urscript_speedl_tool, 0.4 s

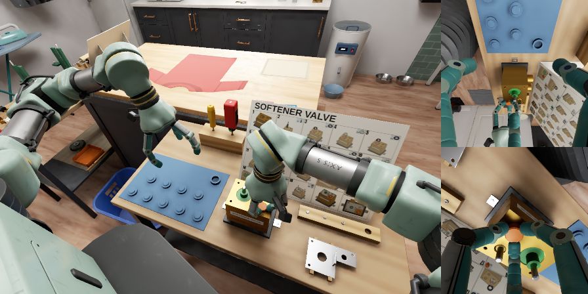R 71 526 276, 0 100 1, -97 0 23, 19, tips 0 -17 146, 15 8 146, -16 9 146. L -151 413 397, 26 96 -11, -11 14 98, 109, tips 0 63 147, 54 -31 147, -54 -31 147. Base. Camera 651, -6 72 69, 100 8 0

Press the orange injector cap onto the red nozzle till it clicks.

speedl(in_tool([-0.001, 0.001, -0.022, 0.00, 0.00, 0.00]), a=5) # right
rq_move(248) # right
set_thumb([0.000, 0.013, -0.008]) # right
set_index([-0.013, -0.005, -0.013]) # right
set_middle([0.013, -0.008, -0.013]) # right
speedl(in_tool([-0.001, 0.001, 0.001, 0.00, 0.00, 0.00]), a=5) # left
rq_move(58) # left
set_thumb([0.000, 0.000, 0.000]) # left
set_index([0.000, 0.000, 0.000]) # left
set_middle([0.000, 0.000, 0.000]) # left
set_base([0.000, 0.000, 0.000])
